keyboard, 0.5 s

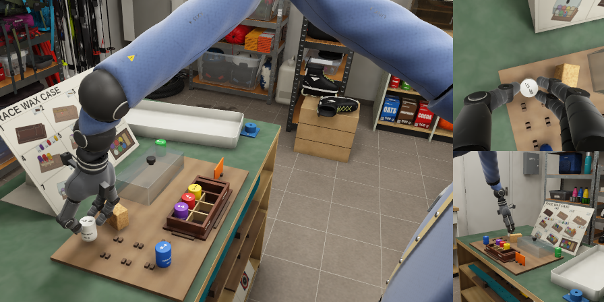R -287 604 680, -22 96 15, 57 1 82, 29, tips 0 -27 177, 15 24 178, -15 24 178. Camera 687, 3 51 86, 100 -6 0

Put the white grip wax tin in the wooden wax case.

> d84 r47 w21 q5 x17 thumb 0 6 -2 index 0 -5 -1 middle 0 -5 -1
